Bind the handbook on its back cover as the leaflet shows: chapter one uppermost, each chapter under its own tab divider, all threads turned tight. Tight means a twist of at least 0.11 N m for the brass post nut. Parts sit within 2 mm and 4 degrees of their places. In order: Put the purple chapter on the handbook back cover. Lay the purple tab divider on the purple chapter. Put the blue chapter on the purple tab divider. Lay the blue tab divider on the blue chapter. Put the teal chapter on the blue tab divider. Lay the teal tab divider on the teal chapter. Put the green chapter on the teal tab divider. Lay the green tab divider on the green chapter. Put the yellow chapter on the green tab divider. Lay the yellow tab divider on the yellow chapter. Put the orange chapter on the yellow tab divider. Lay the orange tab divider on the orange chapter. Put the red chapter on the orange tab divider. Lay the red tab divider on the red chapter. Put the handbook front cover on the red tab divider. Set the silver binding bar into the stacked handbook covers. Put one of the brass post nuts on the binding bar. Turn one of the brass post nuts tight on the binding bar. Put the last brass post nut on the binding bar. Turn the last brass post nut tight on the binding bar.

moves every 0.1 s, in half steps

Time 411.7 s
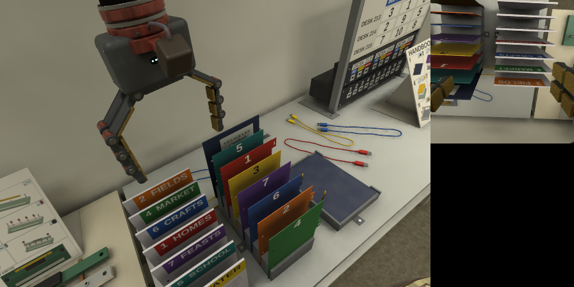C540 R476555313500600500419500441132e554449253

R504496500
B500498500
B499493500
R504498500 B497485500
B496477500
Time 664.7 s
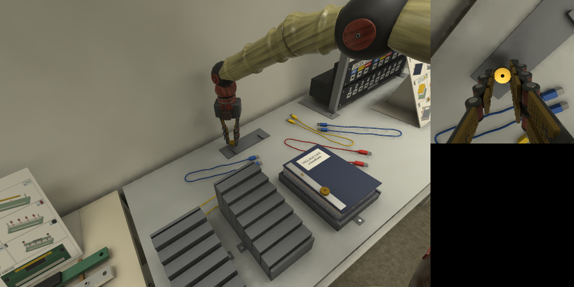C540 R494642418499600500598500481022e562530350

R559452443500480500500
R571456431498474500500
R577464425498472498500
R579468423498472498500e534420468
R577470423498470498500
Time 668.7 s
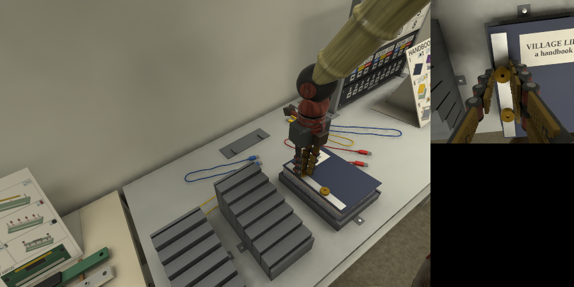C540 R544629360500600499589500545022e591477316

R504504500500626500500
R504502500500628498500
R502502498500630498500
R502502498500630498500
R502502498500630500500
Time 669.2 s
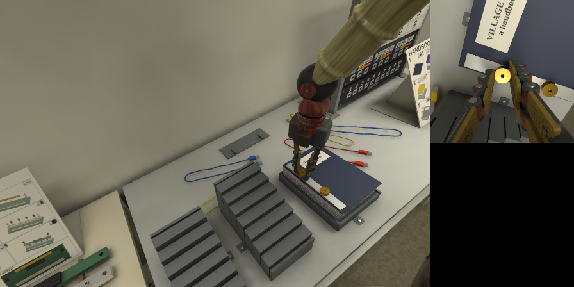C540 R545629360500600499572499431022e591477316

R502502498500630500500
R502502498500628500500
R502502498500628500500
R502502498498630500500
R500502498498630500500
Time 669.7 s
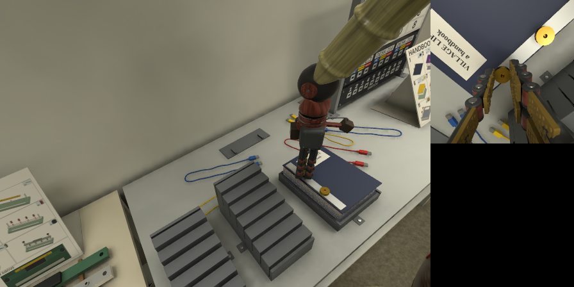C540 R545629360500600499469499405022e591477316

R500502498500628500500
R500502498500628500500
R500502500500630500500
R500502500500630500500
R500502500500630500500
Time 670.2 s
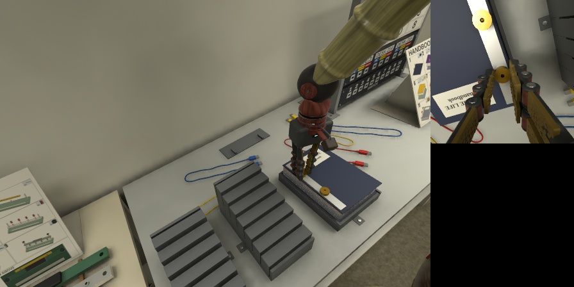C540 R545629360500600499401500486022e591477316

R500500500500628500500
R500500500500628500500
R500500500500630500500
R502500500500630500500
R502500500500628500500
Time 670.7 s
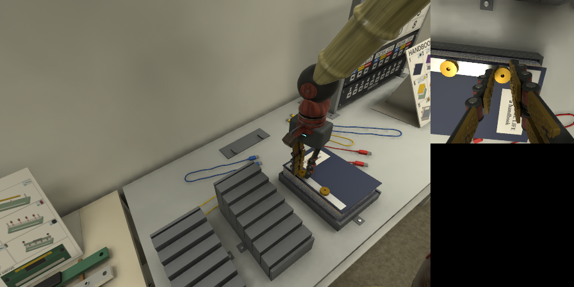C540 R544629360500600499445501583022e591477316

R502498500500628500500
R502496500500630498500
R502494500500630498500
R502492500500620498500
R502492500500578500500
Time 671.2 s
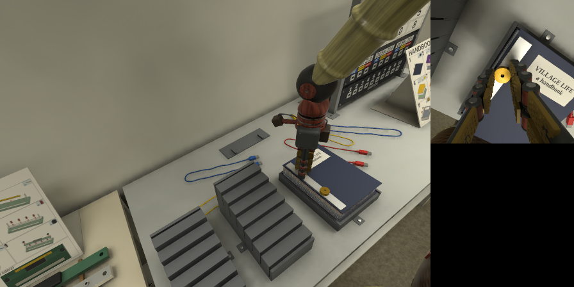C540 R544629360500600499547501588022e591476316

R502492500500532500500
hold
hold
R502492500500500500510
R502492500500500500509
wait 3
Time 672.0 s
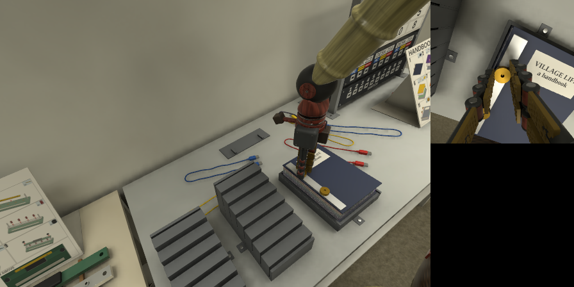C540 R544629360500600499553501585023e591476316

hold
hold
hold
R504498498500492500500
R504498498500450502500
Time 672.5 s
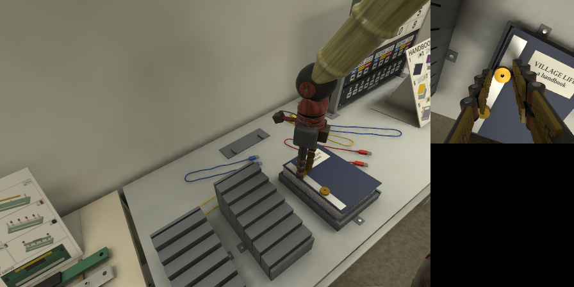C540 R544629360500600499551500586031e591476316

R504498498500404502500
R504498500500378502500
R502498500500372500500
R502498500500372500500
R502498498500372502500
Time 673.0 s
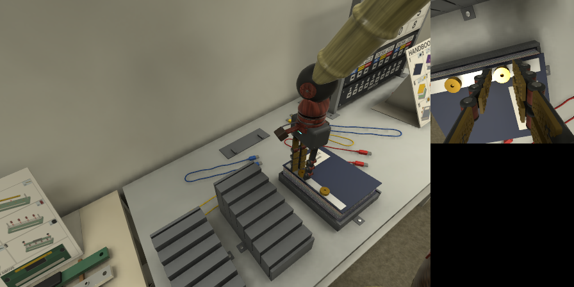C540 R544629360500600499456501590031e591476316

R504498498500374502500
R504498500500374502500
R504496500500372500500
R502496500500372500500
R502496500500372502500
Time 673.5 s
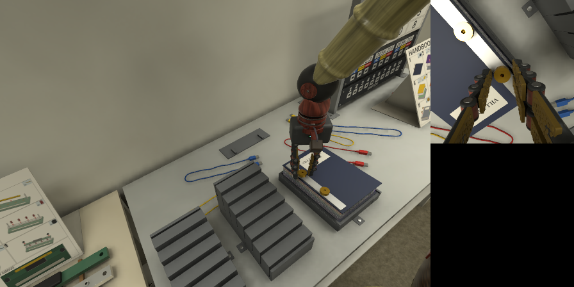C540 R544629360500600499400500500031e591476316

R502498500498372502500
R504498500500372500500
R504498500500372500500
R504496500500372502500
R502496500500374502500
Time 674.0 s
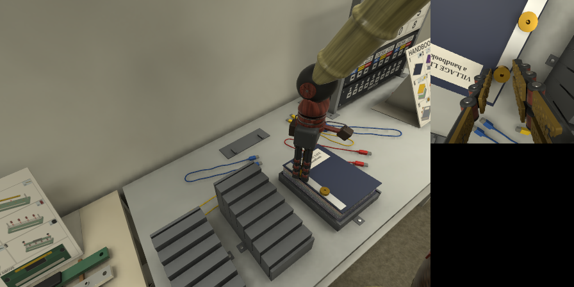C540 R544629360500600499457499410031e591477316

R502496500500374502500
R502498500500372500500
R504498500500372500500
R502496500500372502500
R502496498500372502500
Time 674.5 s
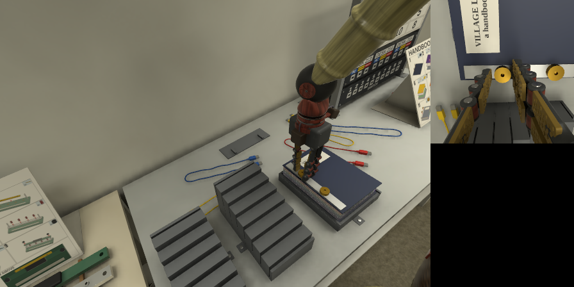C540 R544629360500600499562499422031e591477316

R502496498500372502500
R504498498500374502500
R502496500500374502500
R504496500500372500500
R502496500500380500469
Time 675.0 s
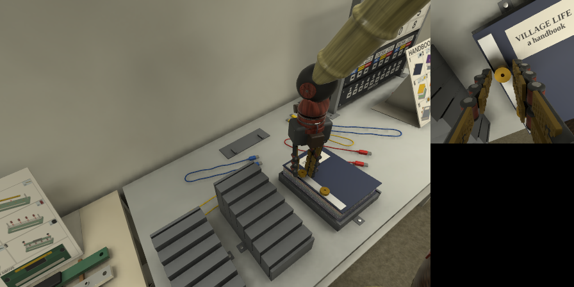C540 R544629360501600499598500522031e591477316

R502498498500422502500
R502498500500468502500
hold
hold
hold
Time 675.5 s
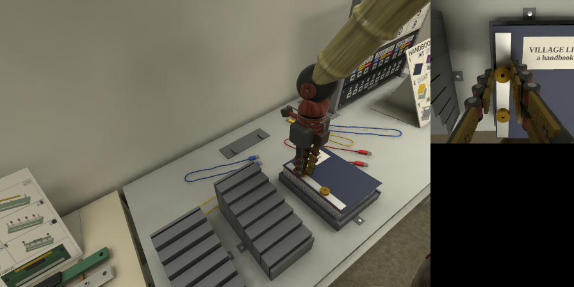C540 R544629360500600499584500554023e591477316

hold
hold
hold
hold
R504498498500550500500
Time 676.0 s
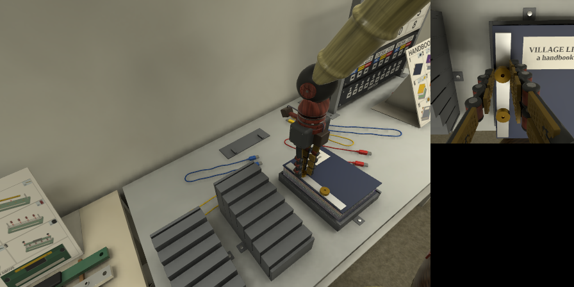C540 R544629360500600499584500554022e591477316

R504498498500600498500
R504498498500626498500
R502500498500626498500
R502500498500628498500
R502502498500628498500
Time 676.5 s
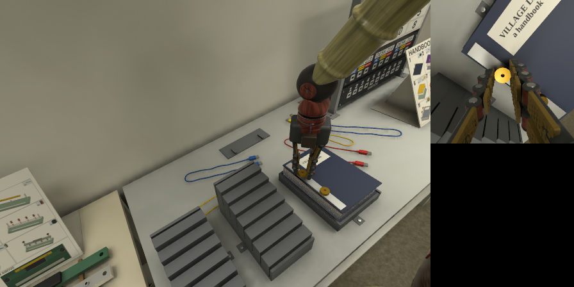C540 R544629360500600499591499458022e591477316

R502502498500628500500
R502502498498628500500
R502502498498628500500
R502502498498628500500
R502502498500628500500
